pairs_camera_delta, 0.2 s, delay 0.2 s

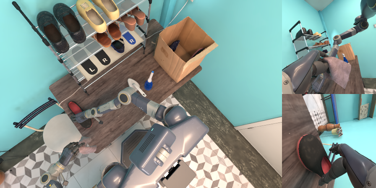R -477 167 1396, -45 -21 87, -74 64 -23, 96, tips 15 -12 123, 21 106 124, 4 106 125, -13 106 122, -28 101 104. L -370 336 1105, 57 -28 77, -22 86 47, 0, tips 18 -66 116, 21 -82 126, 5 -39 121, -12 -57 120, -27 -61 109. Base. Camera 1467, 5 -30 -95

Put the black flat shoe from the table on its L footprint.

R: position x=-18 y=-9 z=+37 rotation rx=-0.3 ry=-0.3 rz=+0.5 thumb thumb_x=+0 thumb_y=+0 thumb_z=-1 index index_x=+0 index_y=+0 index_z=+0 middle middle_x=+0 middle_y=+0 middle_z=+0 ring ring_x=+0 ring_y=+0 ring_z=+0 little little_x=-1 little_y=+3 little_z=-2 | L: position x=+0 y=+0 z=+0 thumb thumb_x=-1 thumb_y=+3 thumb_z=+1 index index_x=-1 index_y=+2 index_z=+0 middle middle_x=+0 middle_y=-1 middle_z=+1 ring ring_x=+0 ring_y=+0 ring_z=+0
